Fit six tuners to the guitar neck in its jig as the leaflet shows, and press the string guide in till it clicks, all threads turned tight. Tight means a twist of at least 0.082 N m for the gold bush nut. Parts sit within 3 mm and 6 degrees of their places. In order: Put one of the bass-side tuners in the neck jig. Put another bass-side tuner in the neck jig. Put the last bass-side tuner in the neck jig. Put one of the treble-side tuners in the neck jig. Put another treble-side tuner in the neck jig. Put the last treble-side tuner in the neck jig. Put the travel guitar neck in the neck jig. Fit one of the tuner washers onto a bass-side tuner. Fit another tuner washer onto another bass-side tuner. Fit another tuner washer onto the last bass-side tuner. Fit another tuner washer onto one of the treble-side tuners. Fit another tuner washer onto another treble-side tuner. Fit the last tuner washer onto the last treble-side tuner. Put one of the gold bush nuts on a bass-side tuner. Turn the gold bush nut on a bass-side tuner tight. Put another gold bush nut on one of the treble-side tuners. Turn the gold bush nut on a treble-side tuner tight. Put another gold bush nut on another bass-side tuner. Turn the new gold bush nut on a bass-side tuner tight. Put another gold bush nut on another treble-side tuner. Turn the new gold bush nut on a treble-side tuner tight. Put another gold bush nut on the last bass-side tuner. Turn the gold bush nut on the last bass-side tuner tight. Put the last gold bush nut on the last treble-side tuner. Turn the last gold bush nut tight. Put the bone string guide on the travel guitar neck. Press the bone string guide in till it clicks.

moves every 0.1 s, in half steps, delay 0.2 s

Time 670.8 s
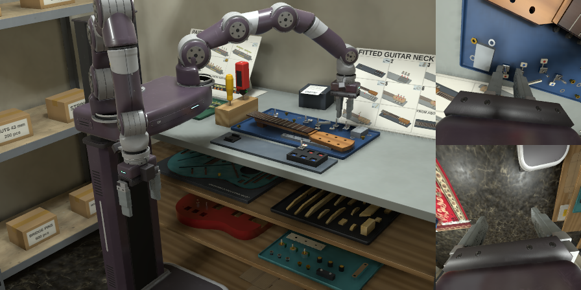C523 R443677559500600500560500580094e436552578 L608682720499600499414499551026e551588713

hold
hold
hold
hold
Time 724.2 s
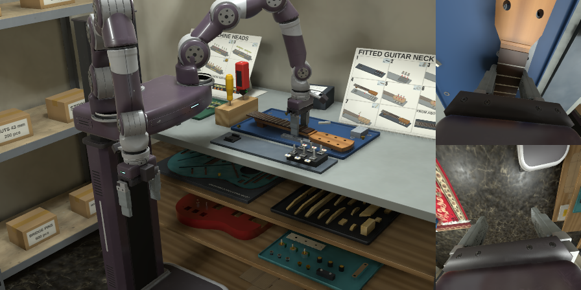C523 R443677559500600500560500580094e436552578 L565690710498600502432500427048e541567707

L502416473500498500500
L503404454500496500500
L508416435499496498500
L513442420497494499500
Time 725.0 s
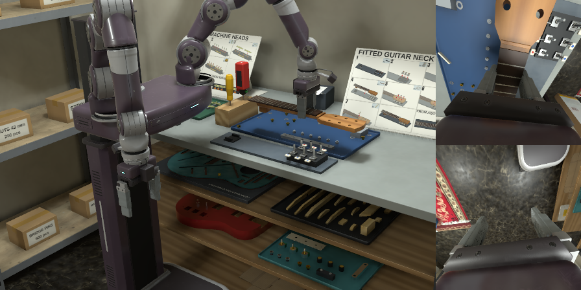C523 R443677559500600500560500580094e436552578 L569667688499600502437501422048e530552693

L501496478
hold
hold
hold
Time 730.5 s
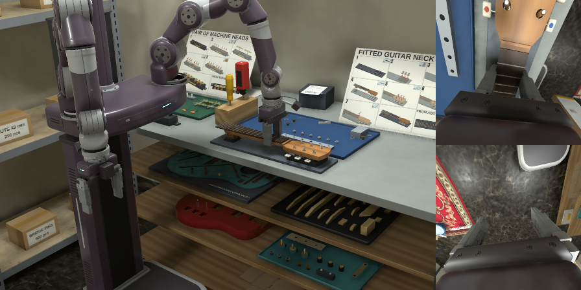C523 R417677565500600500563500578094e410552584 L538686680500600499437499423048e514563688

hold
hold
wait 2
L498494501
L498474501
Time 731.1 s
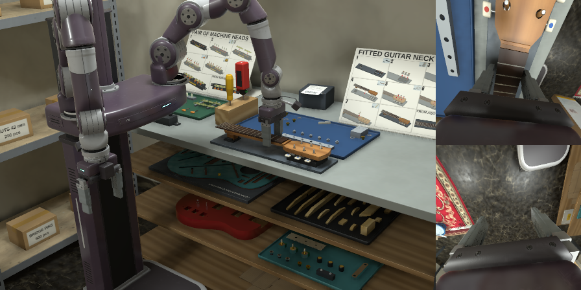C523 R417677565500600500563500578094e410552584 L538686680500600499437499423058e514563688

L498454501
L499452503
L498462504
L498478501
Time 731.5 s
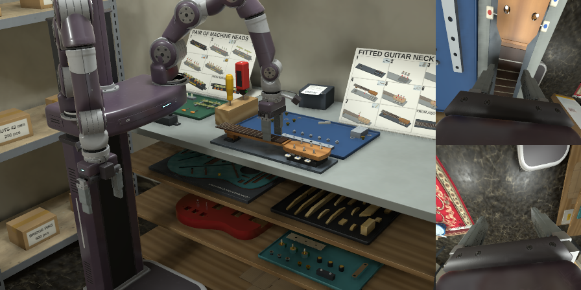C523 R417677565500600500563500578094e410552584 L538678680500600499437499423058e510558690

hold
hold
hold
L506498529500508500462
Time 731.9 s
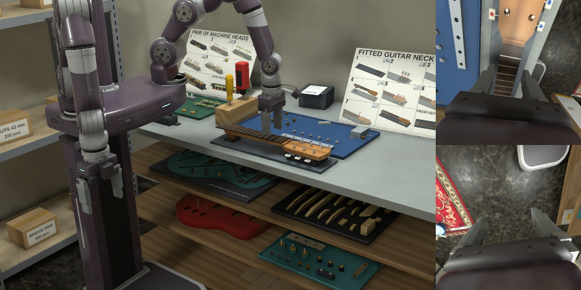C523 R417677565500600500563500578094e410552584 L538676680500600499437499423058e508556690

L512498560500518500500
L520498588500526500500
L526500606502530499500
L527500616502534499500
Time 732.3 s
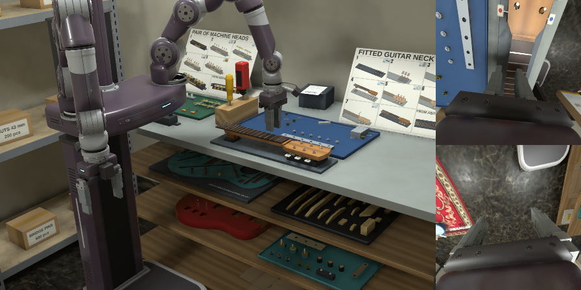C523 R417677565500600500563500578094e410552584 L541676691499600499428499431020e510556697

L527498619502534499500
L528498621502534499500
L527498619503536498500
L527500619503536498500
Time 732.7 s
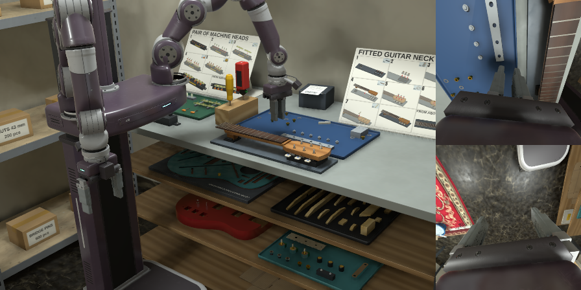C523 R417677565500600500563500578094e410552584 L547676716500600498413499451020e512558713

L528502618502534499500
L526510615503532501500
L524522607504532500500
L518532589503528498500
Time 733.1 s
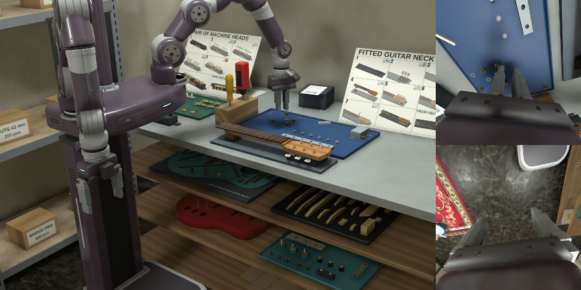C523 R417677565500600500563500578094e410552584 L554677741500600498403499475020e514564728

L513536569502520499500
L511530549502514499500
L508522533502510499500
L502512515
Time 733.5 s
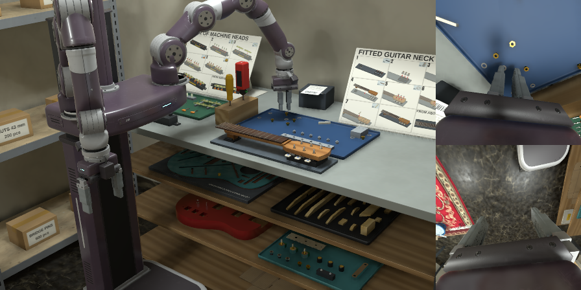C523 R417677565500600500563500578094e410552584 L557684756500600499400500491020e517574737

L499502505
L498498501502500499500
hold
L497500499
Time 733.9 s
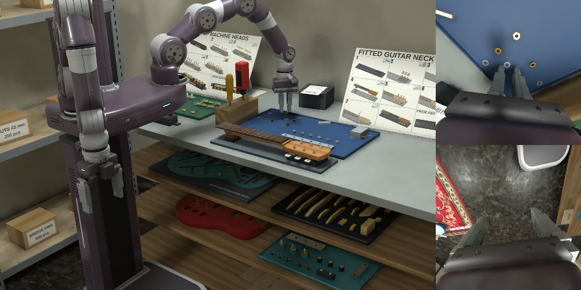C523 R417677565500600500563500578094e410552584 L558686758500600499400500493020e517576739

L502516499500508500500
L503534498500516500500
L503534498500512500500
L502524499
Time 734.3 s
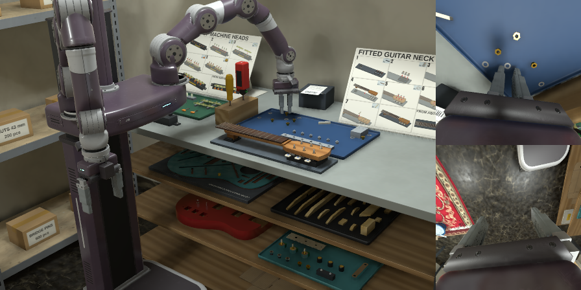C523 R417677565500600500563500578094e410552584 L559690758500600500400500499020e518579739

L497516499502502499500
L497512499
L497506499
hold
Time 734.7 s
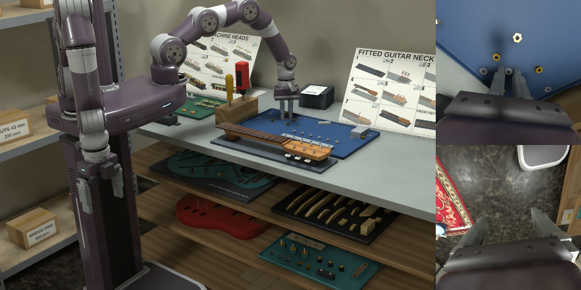C523 R417677565500600500563500578094e410552584 L559695758500600500400500501020e520583739

L497502499500500500497
L497502499500500500496
hold
L499502498500500500497
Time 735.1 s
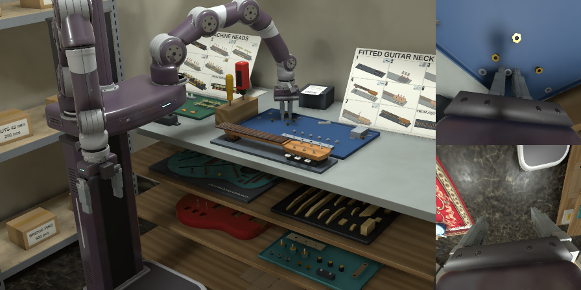C523 R417677565500600500563500578094e410552584 L559695758500600500400500501016e520583739

hold
hold
hold
L498504497
hold
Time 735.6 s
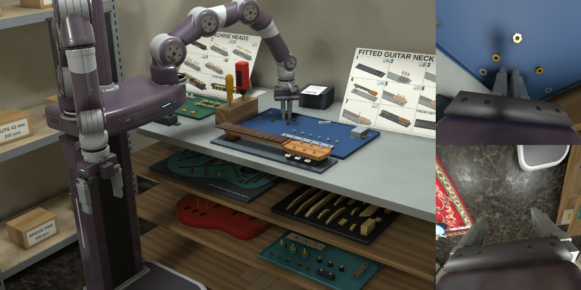C523 R417677565500600500563500578094e410552584 L559694758500600500400500501013e520583739

hold
L497500495500500500506
L497496495
L497490499
L498484501
L497480502
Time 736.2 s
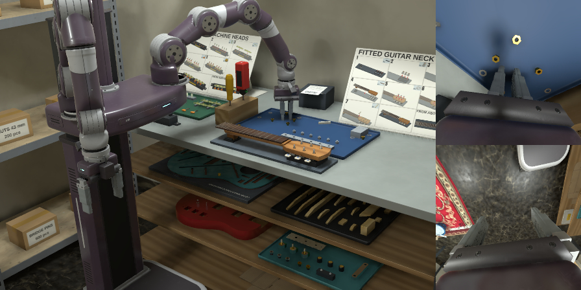C523 R417677565500600500563500578094e410552584 L559694757499600500400499501019e520582739

L498480501
L498486501
hold
hold
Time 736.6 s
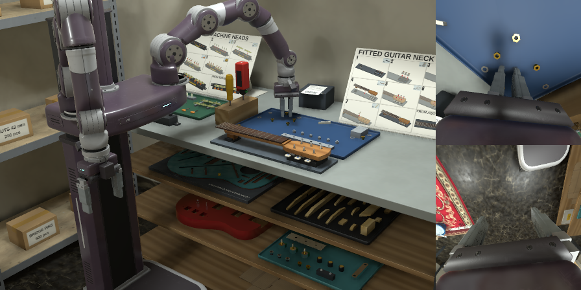C523 R417677565500600500563500578094e410552584 L559690758500600500400500501019e519579738

hold
hold
L497498499
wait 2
L497476502
L496450505
L498430515
L496422525
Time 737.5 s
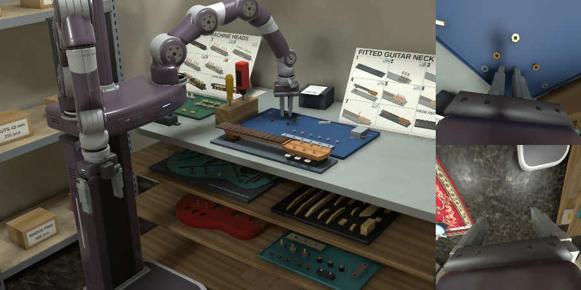C523 R417677565500600500563500578094e410552584 L559687758500600500400500501019e517576738

L496428528
L498438524
L500454519
L498468513
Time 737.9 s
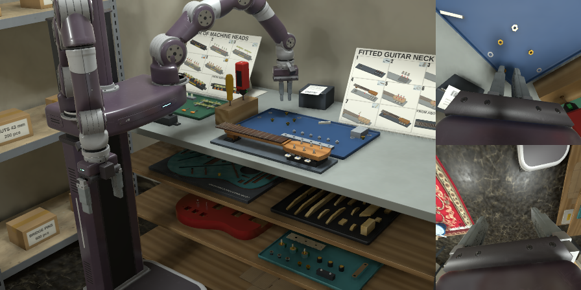C523 R417677565500600500563500578094e410552584 L559672763500600500400500502019e513567739

L497484507
L498494501499500498500
L497498499
hold
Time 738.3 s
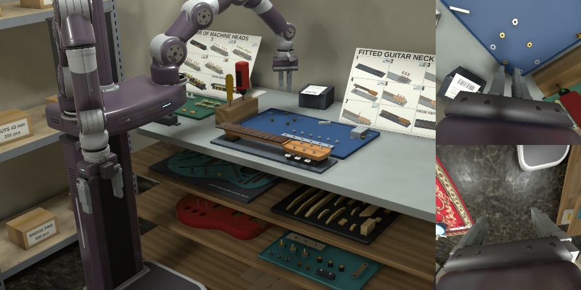C523 R417677565500600500563500578094e410552584 L559667765500600500400500501019e511566739

L499498498500502500500
L509498495500516500500
L520500490500534500500
L529506485501552502500
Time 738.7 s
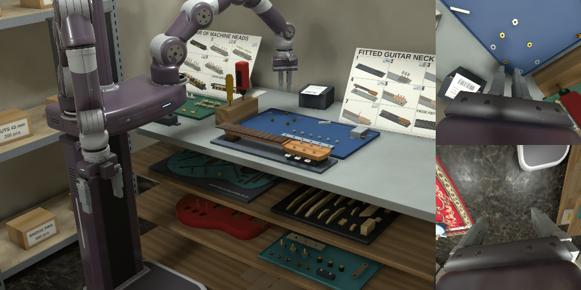C523 R417677565500600500563500578094e410552584 L559667765500600500400500504019e512566739

L535516484501560502500
L533534485500558500500
L527552486500550500500
L519560489500536500500
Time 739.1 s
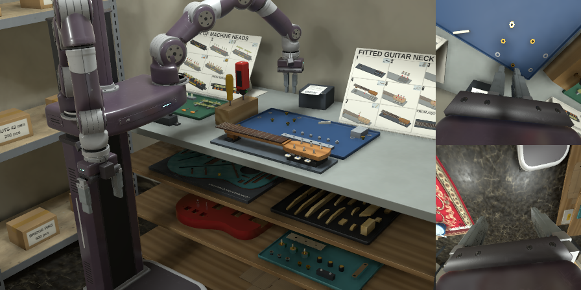C523 R417677565500600500563500578094e410552584 L566670762499600500409499541019e517573738

L514560492501526497500
L508548498501518497500
L503532498499510498500
L502514499
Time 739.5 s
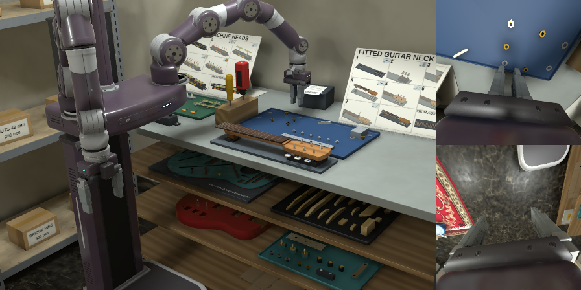C523 R417677565500600500563500578094e410552584 L570683760499600500423499563019e521583738

hold
L497498499502500499500
hold
hold
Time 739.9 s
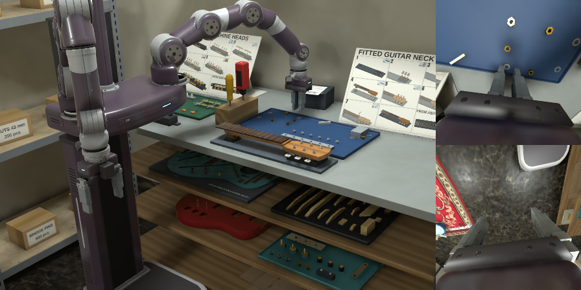C523 R417677565500600500563500578094e410552584 L571686760500600499424500565019e522585738

L500516500500498500500
L503534498
L503536498498498501500
L499526498
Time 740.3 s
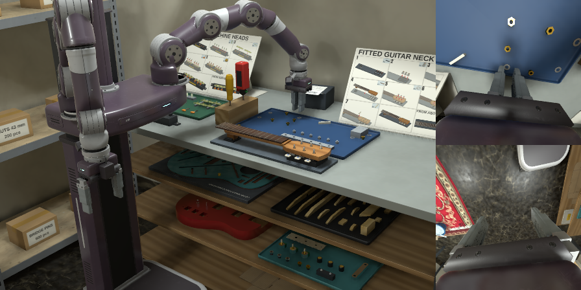C523 R417677565500600500563500578094e410552584 L571689759499600500424500565019e523588738

L497516499
L497510499501500497500
L497504499
L497502499
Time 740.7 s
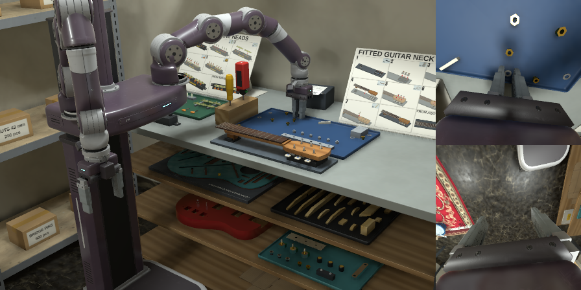C523 R417677565500600500563500578094e410552584 L572694759499600499424500564019e524592738

hold
L497502499500500500497
hold
L499502498500500500497
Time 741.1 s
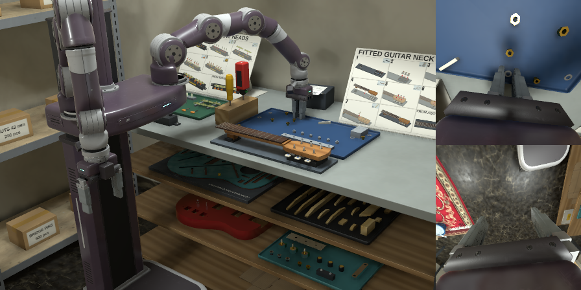C523 R417677565500600500563500578094e410552584 L572694759500600500424500565018e524592738

hold
L497502499
hold
L496502498
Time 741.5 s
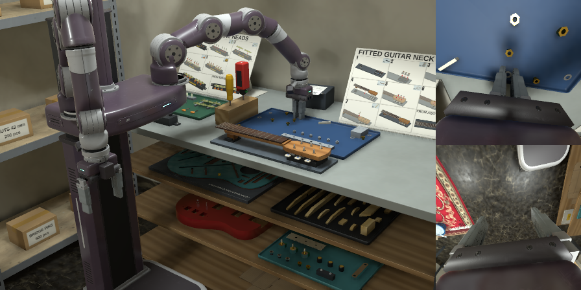C523 R417677565500600500563500578094e410552584 L572694759499600500424500565014e524592738

hold
hold
L497502499
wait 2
L497502499500500500504
L497500499
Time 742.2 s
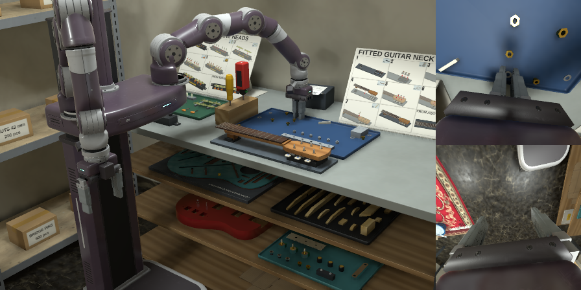C523 R417677565500600500563500578094e410552584 L571694759499600500424500565014e524592738

hold
hold
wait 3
L498502501499500498496
hold
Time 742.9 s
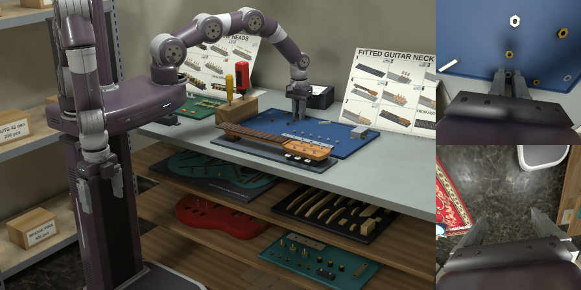C523 R417677565500600500563500578094e410552584 L571694759499600500424500564018e524592738

hold
L498502501
hold
L498506501499500503500
L498512501
L498512501500500500500
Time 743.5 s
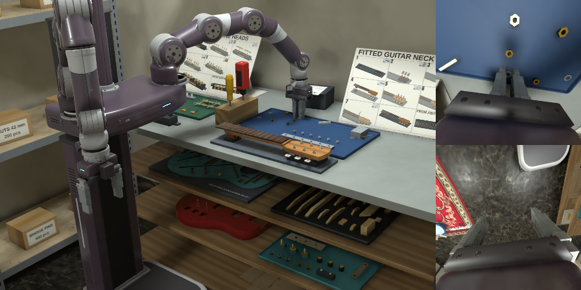C523 R417677565500600500563500578094e410552584 L572694759500600499424500564015e524592738

L495512499502500499500
L496512498501500497500
L497512499499500498500
L496512500496500500500
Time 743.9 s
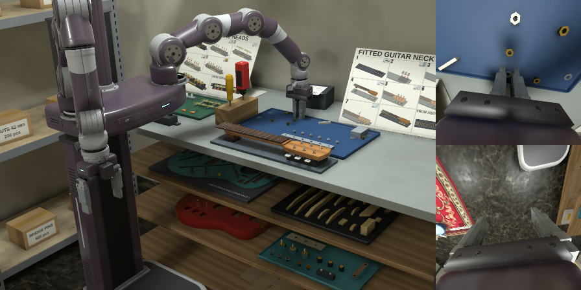C523 R417677565500600500563500578094e410552584 L572694759500600500424500564015e524592738

hold
L497508499498500501500
L497504499501500502500
L497498499
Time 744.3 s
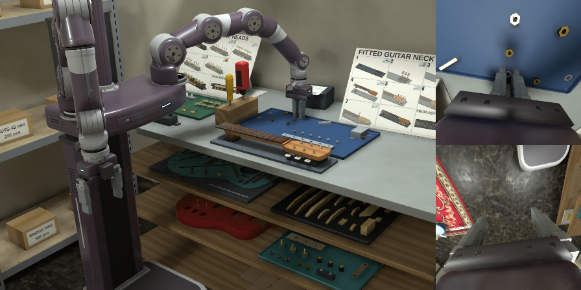C523 R417677565500600500563500578094e410552584 L572694759500600499423501564015e524592738

L497494499
L498488501
L498482501
L497478499
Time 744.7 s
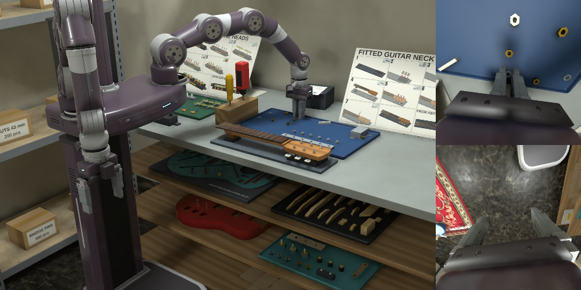C523 R417677565500600500563500578094e410552584 L572694759499600499424500564015e523591738

L497480499
L497488499
hold
hold
